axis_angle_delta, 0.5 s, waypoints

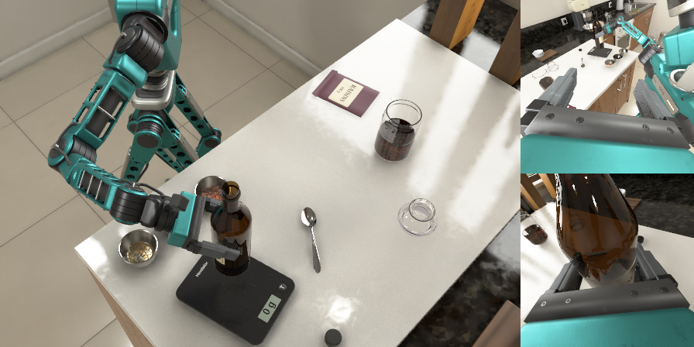R 302 -698 199, 93 -7 -36, -8 -100 -1, 79. L 294 85 414, -9 -96 -28, -96 16 -24, 94. Camera 355 -1201 1109, -1 58 -81, 100 2 1

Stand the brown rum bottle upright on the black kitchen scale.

right position: -1.3 -2.8 -3.4; rotation: -0.34 0.04 -0.94 0.7; gripper: 6.1
left position: 0.0 0.1 0.0
